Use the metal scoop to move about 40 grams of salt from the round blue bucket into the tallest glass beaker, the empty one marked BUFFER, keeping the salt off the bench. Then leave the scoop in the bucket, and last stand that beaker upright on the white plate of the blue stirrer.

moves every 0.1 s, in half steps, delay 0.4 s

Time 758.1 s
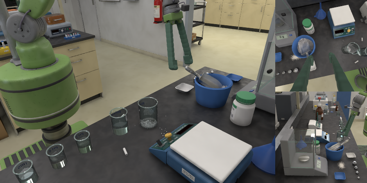C529 R543588460515596476417499444078e446461480

R455506457496538501507
R452514452497538501500
R449520448498538499504
R447526450496538499500
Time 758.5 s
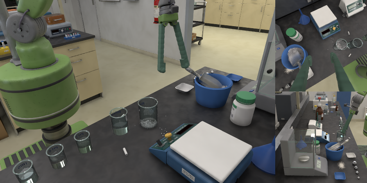C529 R532588451508595471405499470093e444459477

R447532450496536501503
R447536448497536501500
R447534448497538501500
R448530450497536501500
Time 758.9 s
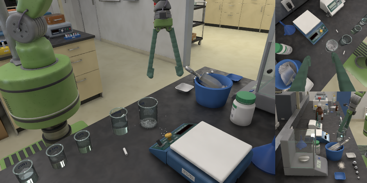C529 R521591440500595468400499499101e443458474

R455528457498532499500
R469520471498522499500
R483510486497510501503
R495504496
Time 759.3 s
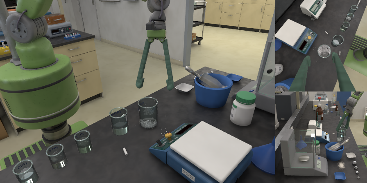C529 R509598429490594468404499528104e444459468

hold
R501500498500500500500
R500498500
hold
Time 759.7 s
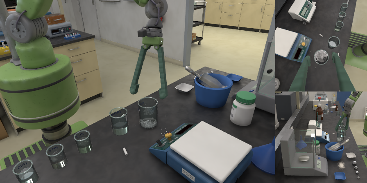C529 R504602423486594469409500541104e444461464

hold
hold
hold
hold
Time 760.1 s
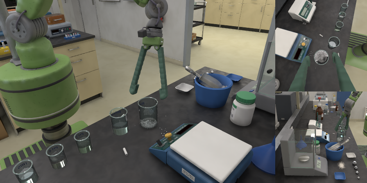C529 R504602423486594469409500541107e444461464

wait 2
R508496509500494500497
R517492518500486500500
R531486529502476501492
R541482538504468501486
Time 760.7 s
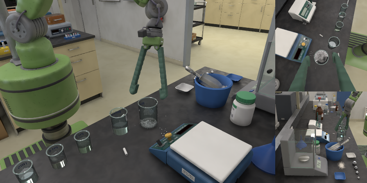C529 R504602423486594469409500541107e444461464

R546480542504462501500
R545480543502462501480
R545480543503462499500
R547480544504462499475
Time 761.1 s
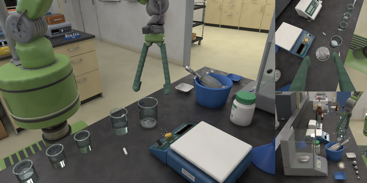C529 R509600428490594468404499528107e444460466

R547478544504462501500
R547480544504464501476
R544480545504464499500
R545478543504462499487
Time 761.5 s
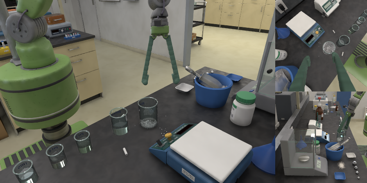C529 R519595437499595468400498498104e444459471

R545478543504462501500
R546482546504462501492
R548488547504462499500
R548492547504462499492
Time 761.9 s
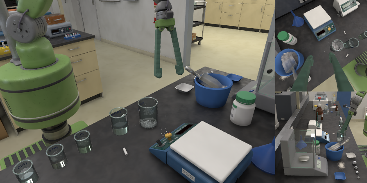C529 R529591447507596471405498470075e443459475

R552502550504462499500
R555510553504462499492
R555514553503462499500
R552514550503464499494
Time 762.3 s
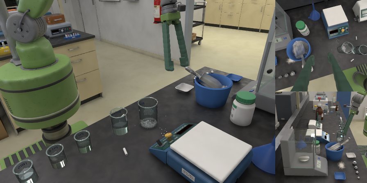C529 R540587457513596477417498444062e445459478

R543512543504470499500
R530510530504478499500
R514506515
R505500504501498498500
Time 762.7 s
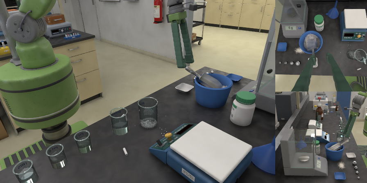C529 R552589469519597483437499422050e450464480

hold
hold
hold
hold
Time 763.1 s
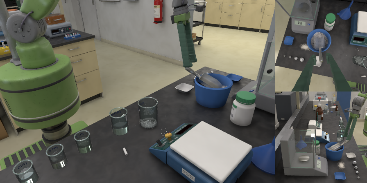C529 R557591474520597487448500415048e454469482

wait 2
R500510500500500500497
R502522501500500500490
R506538500
R507550498500500500485
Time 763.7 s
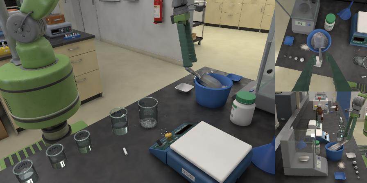C529 R557591474521597487448500415048e453468482

R507550498
R504542499
R504524499500500500500
R500510500
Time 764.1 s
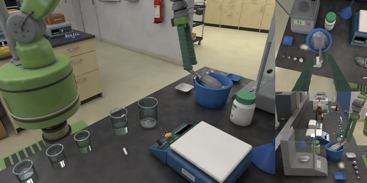C529 R558595474520597487448500415047e455471482

hold
R500498500500500500467
hold
hold
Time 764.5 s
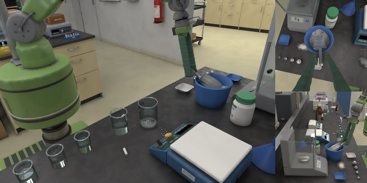C529 R559604474520597487448500415033e459475482

hold
hold
hold
hold
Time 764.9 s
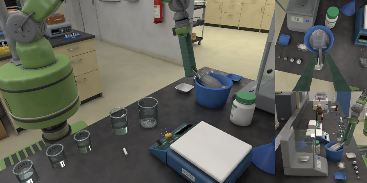C529 R559604474520597487448500415033e459476482

hold
hold
hold
hold
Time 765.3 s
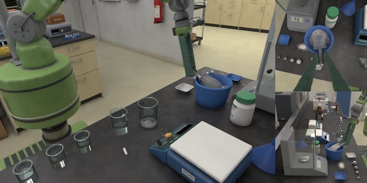C529 R559604474520597487448500415018e459476482

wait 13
R498490499503500505500
R496478501503498511500
R495462503504496520500
R497450503506494527500
R502454501508494528500
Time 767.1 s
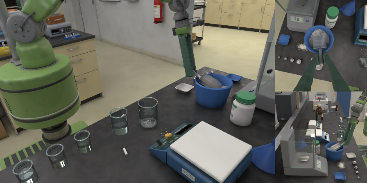C529 R559604474520597487448500415018e459476482

R507468498507494523500
R513492493503496516500
R516512490502498507500
R514524490498500499500
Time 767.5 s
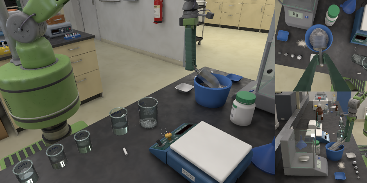C529 R558595474502600492451495413018e463482480

R508524494496500492500
R502522501492500485500
R497522503489500482500
R492522504488500479500
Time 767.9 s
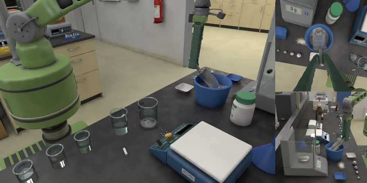C529 R561595472492600496454493412018e472498478

R492522504488500479500
R494514505489500482500
R497508503490500484500
R495502503490500484500
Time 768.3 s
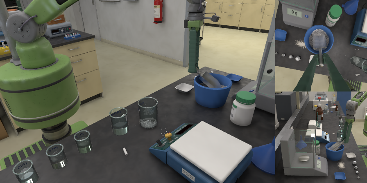C529 R561600473503599489453492412018e468490480

R492498504490500484500
R491492503490500484500
R490492505490500486500
R489494507490500486500
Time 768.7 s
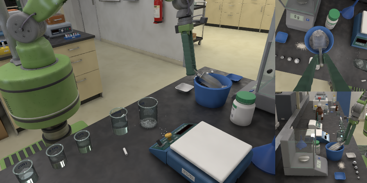C529 R559603473516597481452491413018e461479484

R487496507490500484500
R485498508489500482500
R483500507489502482500
R486502510488502479500
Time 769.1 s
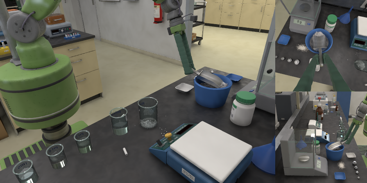C529 R557602474527593474451490414018e456472487

R487504508486500479500
R487504507484500476500
R490506505485500474500
R494506505485500474500
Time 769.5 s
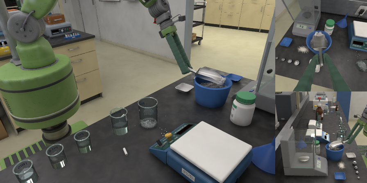C529 R554602476540585466449490415018e451467491

R497504503486500477500
R499502502488502479500
R499500502489500482500
R501498503493500487500
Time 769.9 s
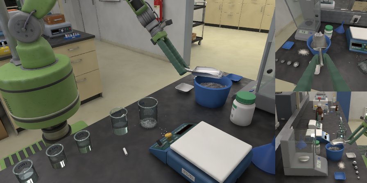C529 R552603478554572458448490415018e449466498

R500498500496500492500
hold
hold
hold
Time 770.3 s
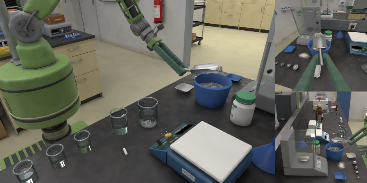C529 R551604479564560452446490416018e452471503

hold
hold
hold
hold
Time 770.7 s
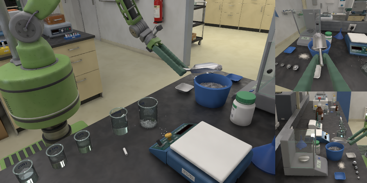C529 R551604478565558451446490416018e452472504

hold
hold
hold
hold
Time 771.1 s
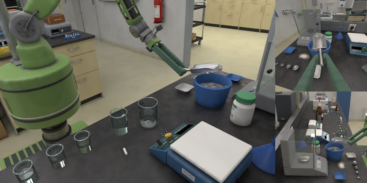C529 R551604478565558451446490416018e452472504

R493496502499504497500
R487494502497510495500
R477490505496518492500
R469488507494524492500
R465488506492528491500
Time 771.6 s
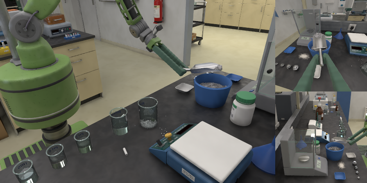C529 R551604478565558451446490416018e452472504

R465488504494530492500
R464496501495530494500
R464500501497530495500
R465504499499532497500
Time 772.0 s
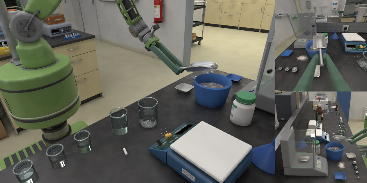C529 R546602479561554442435491424018e452473510

R465510497500534500500
R466512496500534500500
R467512492500532500500
R468512490502532501500
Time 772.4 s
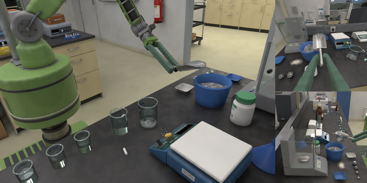C529 R538600480548549427419493442018e452478517

R469512486503534499500
R472512483500534500500
R472512481500532500500
R472512476500532500500
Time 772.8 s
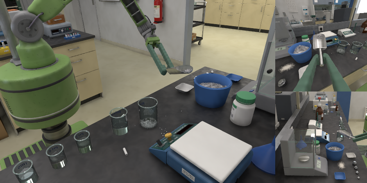C529 R531603479527550418407493465018e456485520

R471512472502532501500
R472512470502532501500
R472512468500532500500
R476512469500530500500
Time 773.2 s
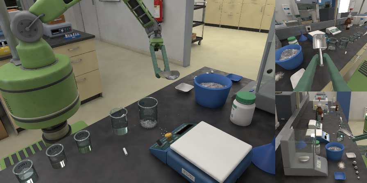C529 R524606476505551414401493490018e460492519

R481510473500524500500
R486504483500514500500
R494500492
R498500499499502502500
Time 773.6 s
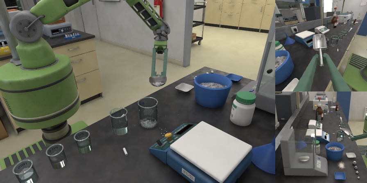C529 R517608469483552416401493515018e466499514

R500500500
hold
hold
hold
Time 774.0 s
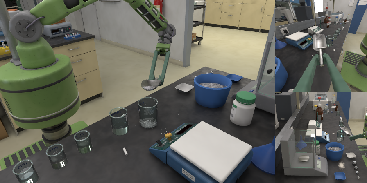C529 R514610465473553419404493527018e468502510

hold
hold
R499494502505500497500
R501486504512500495500
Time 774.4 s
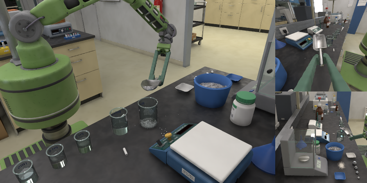C529 R514610465472553420404492528018e469502510

R502476507523500495500
R502470507531500493500
R501466504534500492500
R499464502534502492500
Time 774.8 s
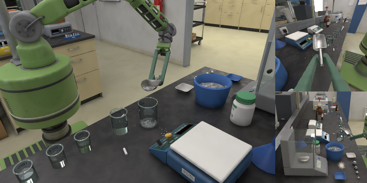C529 R515609466473555421404492527018e468501509

R499466497535502494500
R498466493535500494500
R497466489534500492500
R496466486532502491500
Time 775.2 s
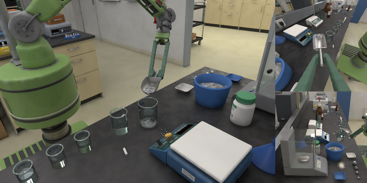C529 R515603467478574436403492525018e461484502

R495468484531502493500
R495470482529500494500
R496470480526500496500
R496470480526500496500
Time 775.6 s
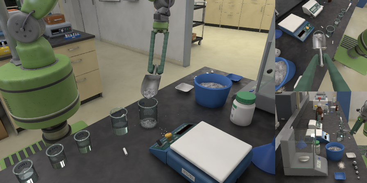C529 R514595465483590459403492523018e451467491

R495470477527500494500
R491470474527500494500
R492470472525500493500
R494470471525500495500
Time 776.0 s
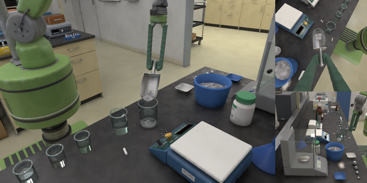C529 R513589461488597481403492521018e442457479

R493470469526500496500
R492472466529500494500
R492474466530500492500
R492474464528500492500
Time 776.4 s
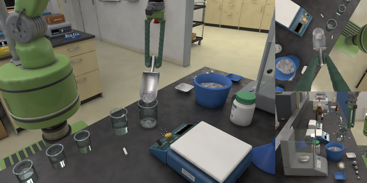C529 R512582455494600502402494520018e435452470

R491476462527500494500
R489478461529500494500
R490480457531500493500
R489480455531500493500
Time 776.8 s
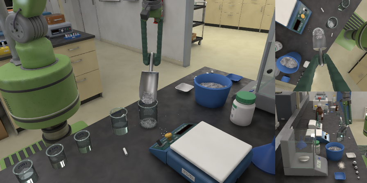C529 R510576448499597524402495518018e431451459

R488482452531500493500
R489486455531502493500
R489490455532502491500
R488494457530500492500
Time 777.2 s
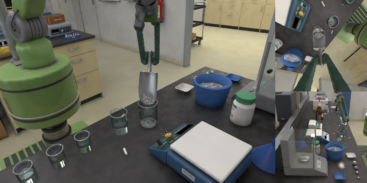C529 R508571439505588546402496517018e430454447

R491498462525500493500
R492500470518500495500
R495500484511500497500
R498500493
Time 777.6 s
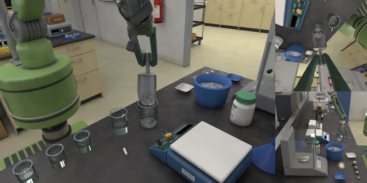C529 R505568428510574567402498517018e431463432

hold
R500500500500500500500
hold
hold
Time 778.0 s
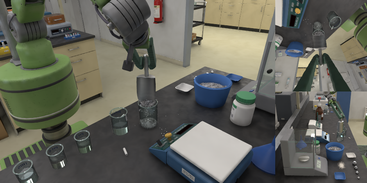C529 R504568423513565575401500517018e432471422

hold
hold
hold
hold
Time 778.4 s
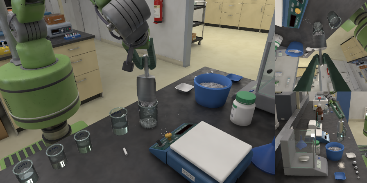C529 R504568423513564575401500517018e432472422

R501498509496500501500
R504496520487500502500
R509494538475500507500
R512494550468500509500
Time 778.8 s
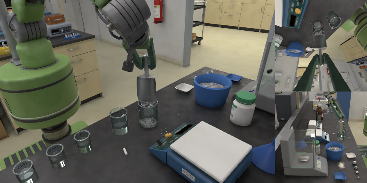C529 R504568423513565575401500517018e432472422

R515498553463498510500
R513502552463498510500
R513508552463500510500
R513510552464500508500
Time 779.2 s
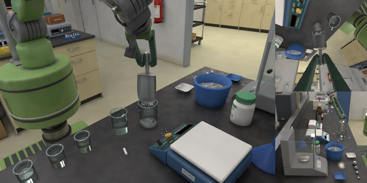C529 R505567429511574566402498517018e431465429

R512512550464500508500
R512516548463500510500
R512518548463500510500
R512520548463500510500
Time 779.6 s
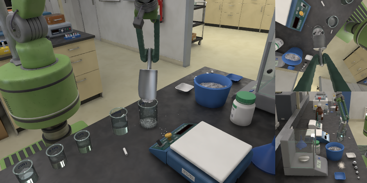C529 R508569440504590543402496517018e429454446

R510522543464500508500
R510526541466500508500
R509528538469498507500
R511526537471494506500
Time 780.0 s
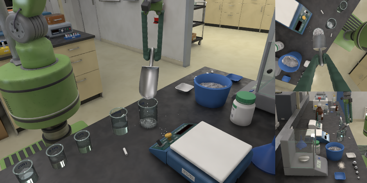C529 R511572451497599515402494519018e429450461

R515518538478488504500
R519512539487480502500
R519506539495470503500
R523498539499464502500
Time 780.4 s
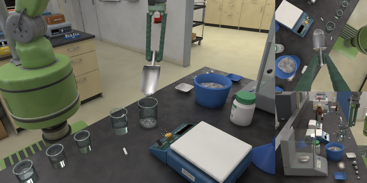C529 R513578460490599489402493519018e435452474

R526494537504464501500
R525496535504464501500
R526496531504462501500
R527494527502462501500
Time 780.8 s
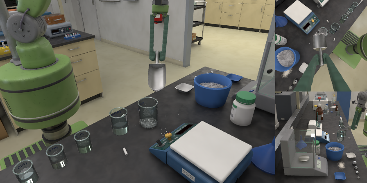C529 R518581469491597478400491501018e439455482

R528494524502462501500
R529496520504462501500
R531496516504464499500
R534494513504464499500
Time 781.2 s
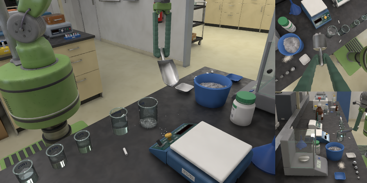C529 R524579476497598479404491473018e440456485

R534494511502462501500
R537496508502462501500
R541496504502462501500
R544496501504464499500
